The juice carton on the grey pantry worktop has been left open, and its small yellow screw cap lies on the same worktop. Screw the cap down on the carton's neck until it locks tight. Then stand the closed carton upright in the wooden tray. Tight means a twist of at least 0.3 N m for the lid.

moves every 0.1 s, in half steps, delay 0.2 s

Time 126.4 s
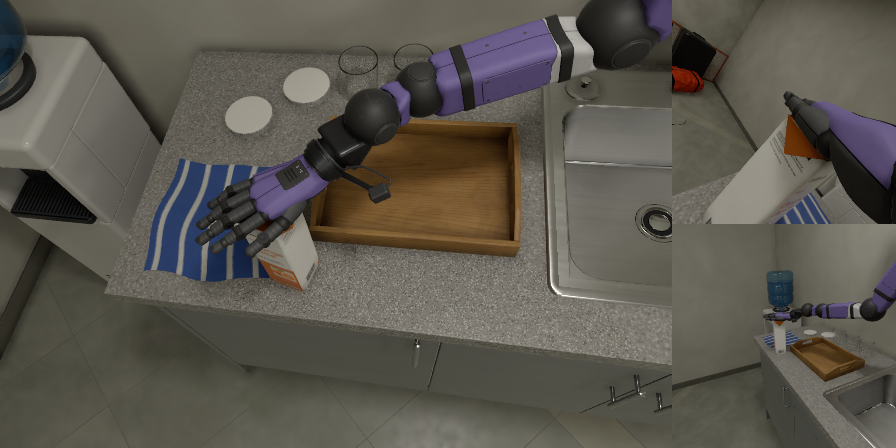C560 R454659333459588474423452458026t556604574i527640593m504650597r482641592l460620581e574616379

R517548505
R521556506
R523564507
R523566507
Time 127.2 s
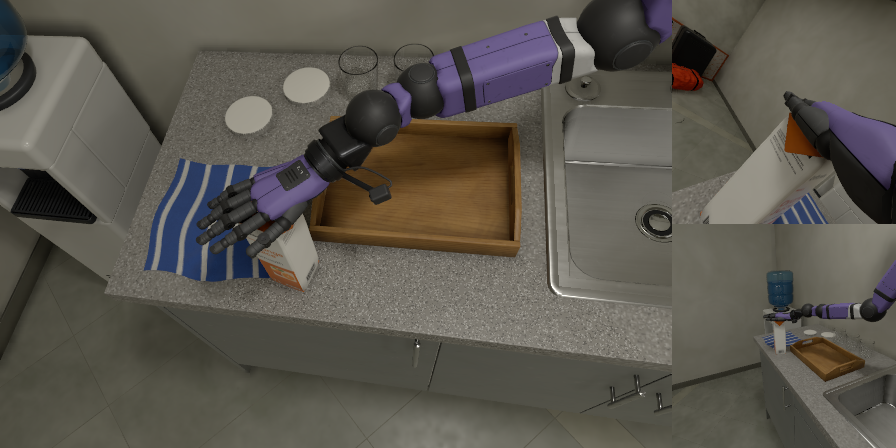C560 R454660333458587476424452457026t556604574i527640593m504650597r482641592l460620581e575616379

R519562505495514497500
R519562505495516497500
R518562506495522497500
R518562506495528497500
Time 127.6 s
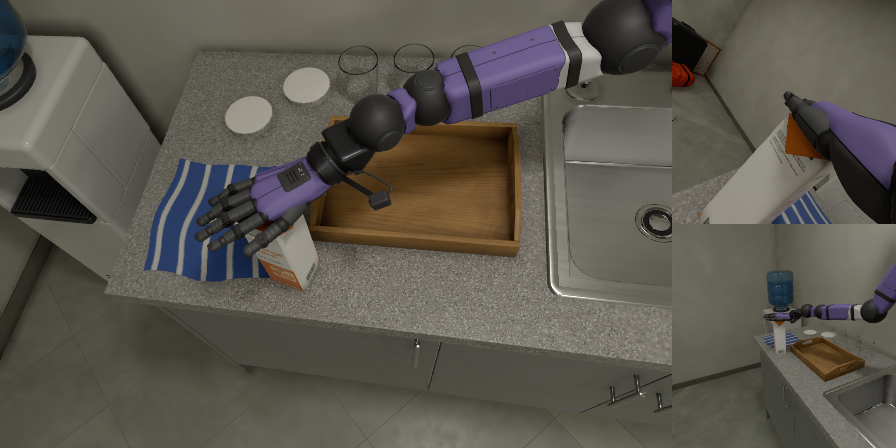C560 R454660334457588478421452463026t556604574i527640593m504650597r482641592l460620581e576617378

R518562506495526497500
R518562506495522497500
hold
R521562506497508497500
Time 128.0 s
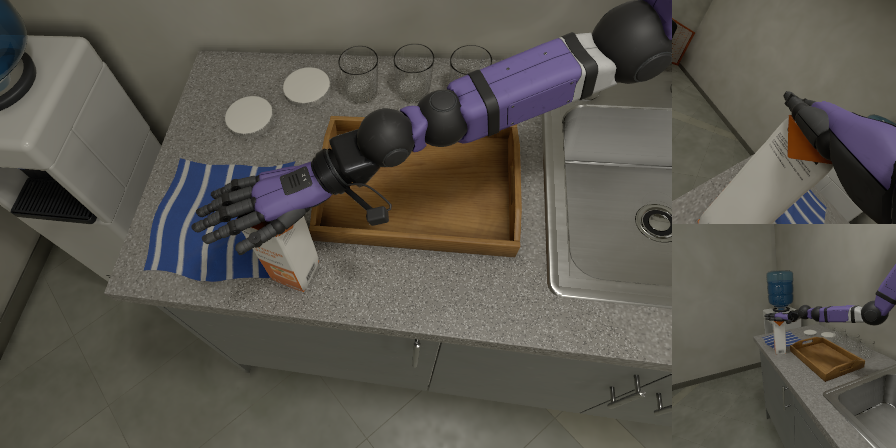C560 R453660334454587484416451477026t556604574i527640593m504650597r482641592l460620581e579618375

hold
hold
R517550505
R513536503
